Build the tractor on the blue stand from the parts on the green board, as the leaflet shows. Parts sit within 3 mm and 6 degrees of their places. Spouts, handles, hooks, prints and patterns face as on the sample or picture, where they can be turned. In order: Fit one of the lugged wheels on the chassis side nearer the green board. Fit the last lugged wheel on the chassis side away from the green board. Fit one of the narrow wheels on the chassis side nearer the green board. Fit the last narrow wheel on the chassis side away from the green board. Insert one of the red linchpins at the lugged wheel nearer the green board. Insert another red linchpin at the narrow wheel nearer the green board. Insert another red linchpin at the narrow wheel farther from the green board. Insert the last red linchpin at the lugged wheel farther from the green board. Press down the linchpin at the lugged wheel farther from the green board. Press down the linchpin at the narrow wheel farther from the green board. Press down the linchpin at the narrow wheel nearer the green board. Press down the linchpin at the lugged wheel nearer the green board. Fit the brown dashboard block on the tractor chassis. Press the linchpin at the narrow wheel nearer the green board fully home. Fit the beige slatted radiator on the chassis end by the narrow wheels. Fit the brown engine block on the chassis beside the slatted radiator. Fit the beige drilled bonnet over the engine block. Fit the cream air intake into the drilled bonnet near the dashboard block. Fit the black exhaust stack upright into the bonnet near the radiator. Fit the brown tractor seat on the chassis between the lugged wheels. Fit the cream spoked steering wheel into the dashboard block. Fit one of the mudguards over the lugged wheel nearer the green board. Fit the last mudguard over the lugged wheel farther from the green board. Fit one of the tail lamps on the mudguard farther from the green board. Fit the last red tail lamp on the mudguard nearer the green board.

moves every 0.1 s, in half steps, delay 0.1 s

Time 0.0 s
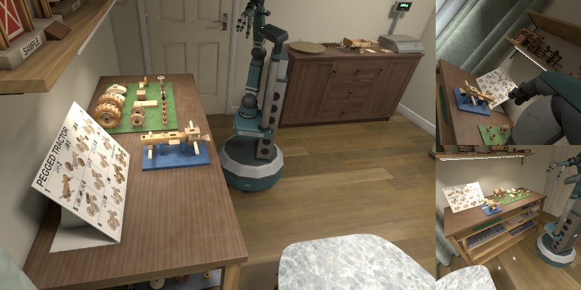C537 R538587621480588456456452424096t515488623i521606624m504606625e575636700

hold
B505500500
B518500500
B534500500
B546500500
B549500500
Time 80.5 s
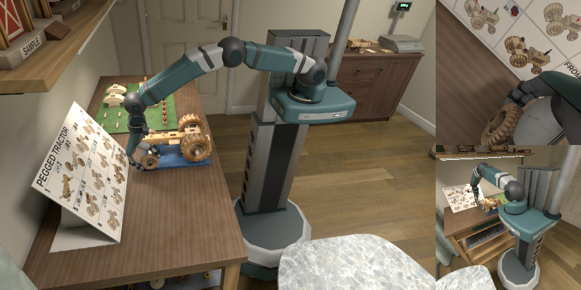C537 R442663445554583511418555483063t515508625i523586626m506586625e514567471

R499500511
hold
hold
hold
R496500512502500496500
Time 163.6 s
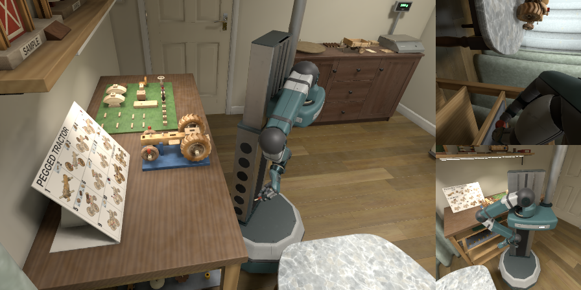C537 R561732467431570482522496402002t515534624i516558625m506544566e555637445

R500464500e502464501
R500472500e503468504
R500480500e503476504
R500486500e502486501
hold
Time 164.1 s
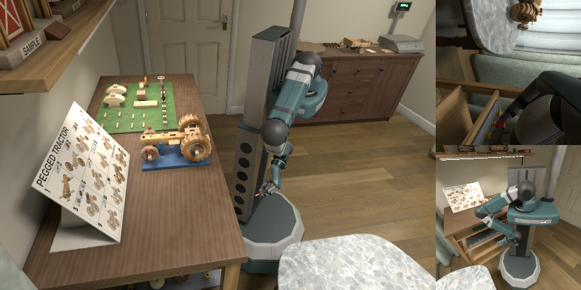C537 R561725467431570482522496402002t515534624i516558625m506544566e555628446

hold
hold
hold
R501494494500504491500
R500490487502508483500
R498484483503512477500
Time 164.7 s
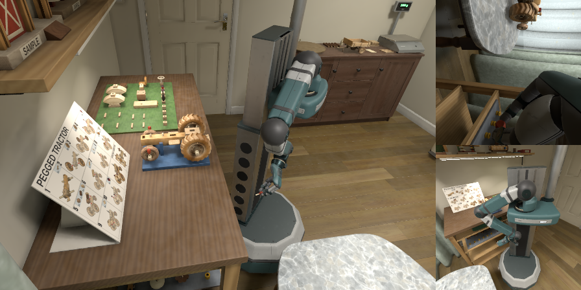C537 R561724466433572482521495402002t515534624i516558625m506544566e555626445

R498478483505516473500
R499474484504518471500
R499472484504520471500
R498468483503520472500
R498466483502522474500
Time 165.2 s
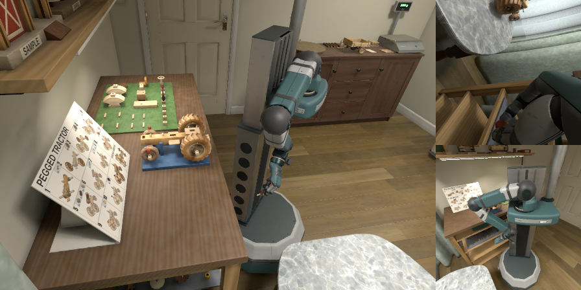C537 R562719462450587493505495400002t515534624i516558625m506544566e553610440

R499464481501522473500
R498464478501524473500
R495462475500524475500
R493460471497524476500
R490458468496526478500
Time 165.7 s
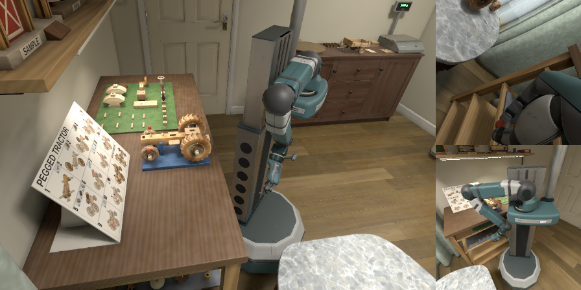C537 R562711457472596502483498401002t515534624i516558625m506544566e551589438

R487458464495526479500
R483456459492526480500
R479456453492528480500
R475454449490528481500
R472452445489528483500
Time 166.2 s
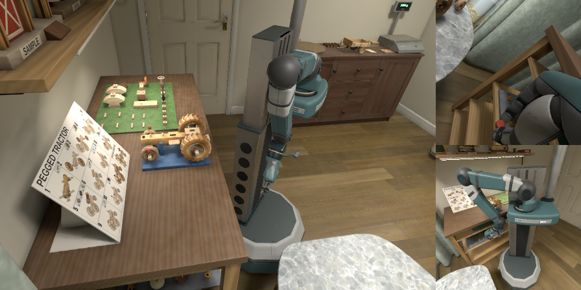C537 R559700447492600501460498408002t515534624i516558625m506544566e552568441

R468450440488526485500
R465448438488526485500
R460444434486526484500
R457440432485526485500t501506499
R455436436484526487500
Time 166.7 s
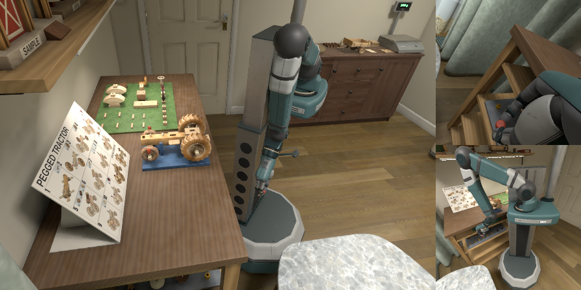C537 R551686431506599491438496422002t515534624i516558625m506544566e555548448

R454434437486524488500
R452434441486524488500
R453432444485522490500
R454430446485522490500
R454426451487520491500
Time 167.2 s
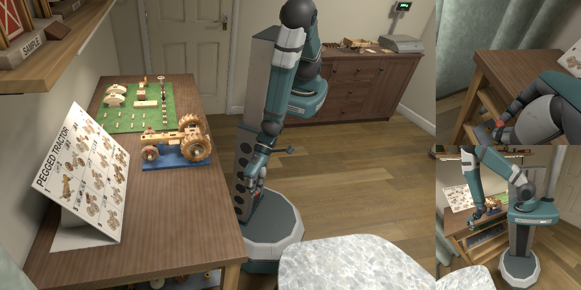C537 R539669414514596475422495438002t515534625i516559625m506544566e559533458

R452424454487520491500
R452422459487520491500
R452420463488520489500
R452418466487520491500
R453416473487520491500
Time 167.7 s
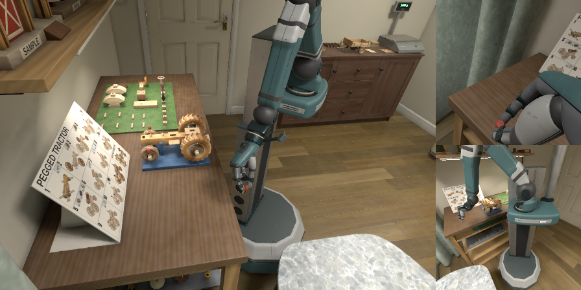C537 R527648402517591461411497454002t515534625i516559625m506544566e563523468

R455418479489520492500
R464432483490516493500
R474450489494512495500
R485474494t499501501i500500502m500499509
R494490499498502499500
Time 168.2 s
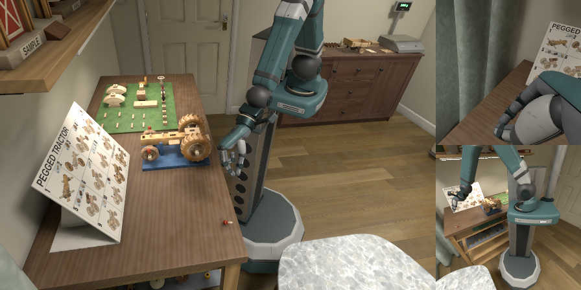C537 R517630396517585450405500468000t516539623i517553624m506544566e567517477

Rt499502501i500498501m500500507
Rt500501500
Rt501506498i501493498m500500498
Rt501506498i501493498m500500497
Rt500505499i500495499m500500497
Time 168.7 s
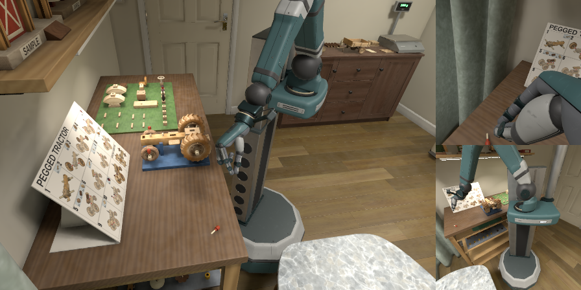C537 R516628395516585449405500469000t515541624i517553626m506543574e567516477

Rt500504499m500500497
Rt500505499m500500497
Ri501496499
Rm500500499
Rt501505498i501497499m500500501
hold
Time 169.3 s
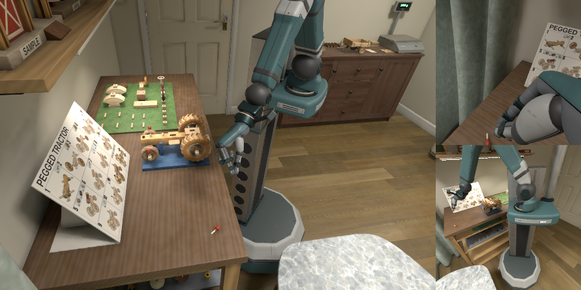C537 R516628395516585450405500469000t515540625i517551626m506543569e567516477

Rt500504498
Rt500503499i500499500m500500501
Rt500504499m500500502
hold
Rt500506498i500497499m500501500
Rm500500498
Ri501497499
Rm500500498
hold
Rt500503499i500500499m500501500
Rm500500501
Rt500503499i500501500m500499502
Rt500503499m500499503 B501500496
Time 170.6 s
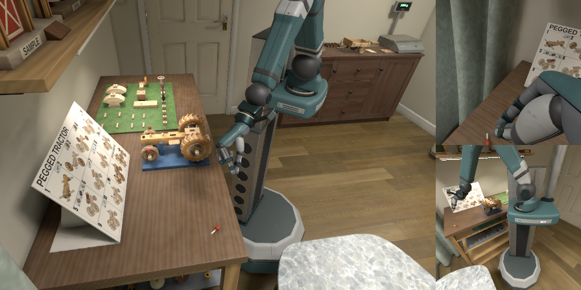C537 R516628395516585449405500469000t515539625i518550625m506544569e567516477

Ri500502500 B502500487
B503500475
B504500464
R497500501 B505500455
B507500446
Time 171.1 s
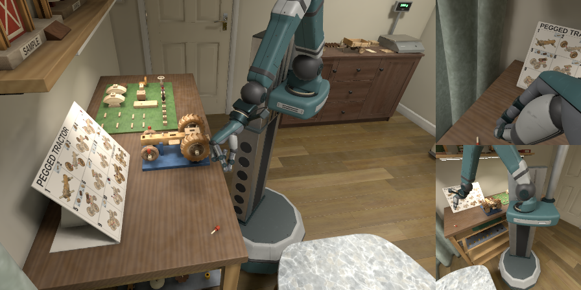C537 R509628399513585449403500475000t514539625i518550625m506543572e565516478

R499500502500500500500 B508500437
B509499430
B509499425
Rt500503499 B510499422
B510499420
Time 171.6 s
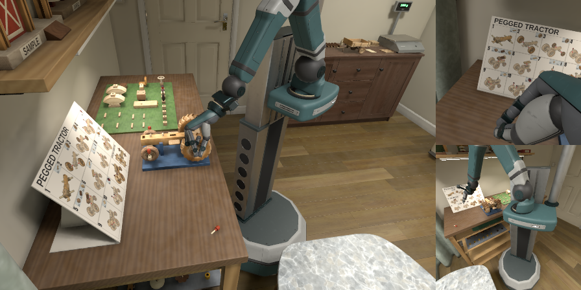C537 R486628417501585447400500499000t514539625i518550625m506543572e559516480

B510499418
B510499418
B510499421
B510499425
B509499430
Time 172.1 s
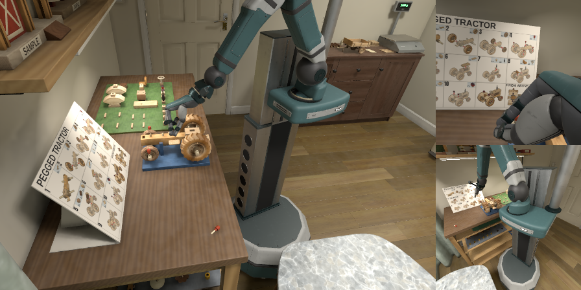C537 R464628445485585449404500528000t514539625i518550625m506543572e552516485

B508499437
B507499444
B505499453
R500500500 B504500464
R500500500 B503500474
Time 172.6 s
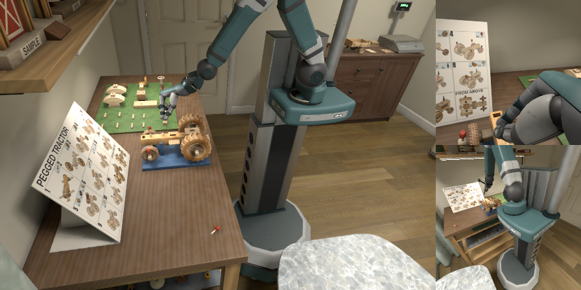C537 R454628470474585454413500548000t514539625i518550625m506543572e548516489

B502500485
R501500498 B504500494
B514500500
B529500501
B543500502
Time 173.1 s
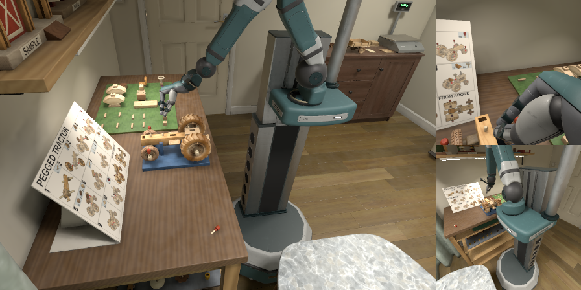C537 R453628475472585455415500553000t514539625i518550625m506543572e548516488

B548500502
B543500502
B530500501
hold
hold
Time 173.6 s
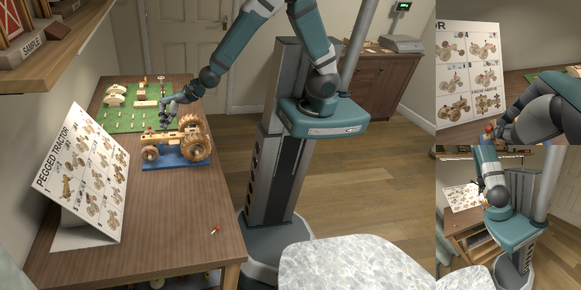C537 R457628453472585455415500553000t514539625i518550625m506543572e552516468

hold
hold
hold
hold
hold
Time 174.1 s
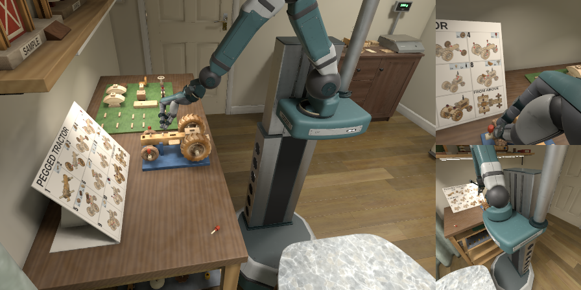C537 R457628453472585455415500553000t514539625i518550625m506543572e552516467

hold
hold
hold
hold
hold
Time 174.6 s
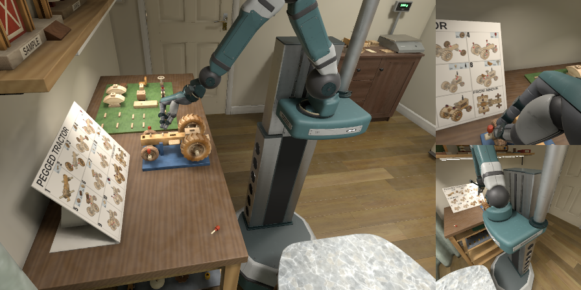C537 R457628453472585455415500553000t514539625i518550625m506543572e552516467

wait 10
Rt500502498
hold
Rt500503498
R502502496t500505499i500501500m500500499
R515510481496498503500t500499500i500506501m500501500
R528518460492498507500t500490501i498518503m500500501
